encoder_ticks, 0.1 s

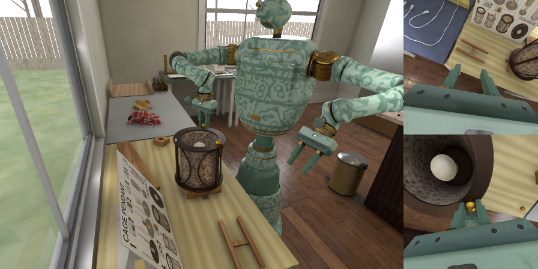R joints 89 32 -94 107 -127 102 44, 422 -114 268, 0 0 -100, -1 -100 0, 24. L joints 68 78 -77 118 -132 53 14, 485 337 283, 59 -22 -78, -35 -94 0, 47. Torso joints 428. Base. Camera 1152 499 698, -68 -58 -45, -66 75 2
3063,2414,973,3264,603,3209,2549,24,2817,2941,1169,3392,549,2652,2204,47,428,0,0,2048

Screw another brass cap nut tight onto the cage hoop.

3025,2414,1019,3263,559,3254,2849,0,2817,2941,1169,3393,548,2652,2204,47,428,0,0,2048
